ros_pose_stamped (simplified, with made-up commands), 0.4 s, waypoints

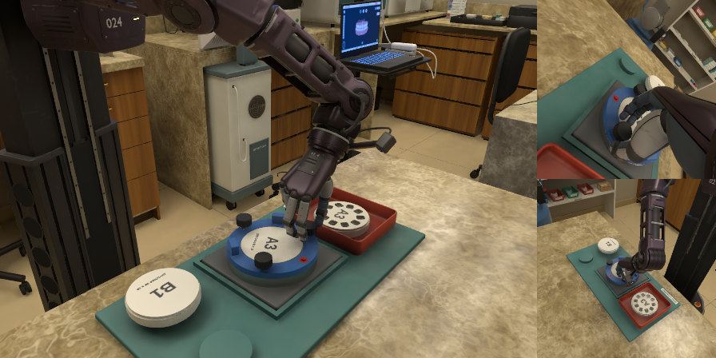R 544 -144 66, -1 1 -100, -33 -95 -1, 32, tips 13 16 104, 19 62 106, 5 61 105, -8 33 50, -18 33 45. Base. Camera 699 -678 427, -34 82 -45, 92 39 0
pose: {position: {x: 0.5441, y: -0.1439, z: 0.0659}, orientation: {x: -0.986, y: 0.165, z: 0.004, w: 0.005}}
gripper: {position: 0.0325}
thumb: {thumb_x: 0.0133, thumb_y: 0.0164, thumb_z: 0.1042}
index: {index_x: 0.0193, index_y: 0.0620, index_z: 0.1058}
middle: {middle_x: 0.0047, middle_y: 0.0611, middle_z: 0.1046}
ring: {ring_x: -0.0081, ring_y: 0.0334, ring_z: 0.0498}
little: {little_x: -0.0179, little_y: 0.0334, little_z: 0.0451}
base: {forward: 0.0000, left: 0.0000, turn_left: 0.000}

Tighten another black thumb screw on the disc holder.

pose: {position: {x: 0.5439, y: -0.1447, z: 0.0657}, orientation: {x: -1.000, y: -0.019, z: 0.004, w: 0.003}}
gripper: {position: 0.0329}
thumb: {thumb_x: 0.0125, thumb_y: 0.0170, thumb_z: 0.1042}
index: {index_x: 0.0203, index_y: 0.0621, index_z: 0.1056}
middle: {middle_x: 0.0057, middle_y: 0.0619, middle_z: 0.1051}
ring: {ring_x: -0.0081, ring_y: 0.0338, ring_z: 0.0538}
little: {little_x: -0.0177, little_y: 0.0331, little_z: 0.0495}
base: {forward: -0.0001, left: 0.0001, turn_left: 0.000}
